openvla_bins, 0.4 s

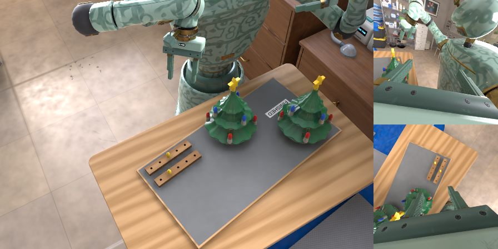R -14 -141 1077, -7 84 54, -96 -19 18, 60. L 343 -408 1158, -98 17 13, -8 -84 54, 110. Base. Camera 1115, -5 -57 -82

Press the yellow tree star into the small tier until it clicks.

126 129 128 129 125 127 138 128 128 128 128 128 128 255 128 128 128
